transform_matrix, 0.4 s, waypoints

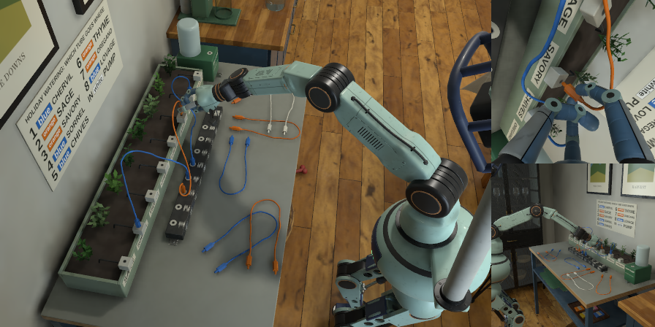R 748 -319 970, 83 2 -55, 55 2 83, 20, tips 0 27 104, 13 5 145, -12 5 145. Base. Camera 342 780 2072, 11 -63 -77, -98 -17 1
matrix: -0.031 0.554 0.832 0.748 1.000 0.022 0.022 -0.319 -0.006 0.832 -0.555 0.970; gripper: 0.020; thumb: 0.000 0.027 0.104; index: 0.013 0.005 0.145; middle: -0.012 0.005 0.145
base: 0.000 0.000 0.000

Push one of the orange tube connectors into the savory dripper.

matrix: -0.031 0.555 0.831 0.747 1.000 0.022 0.022 -0.320 -0.006 0.832 -0.555 0.961; gripper: 0.005; index: 0.002 0.003 0.140; middle: -0.002 0.004 0.140
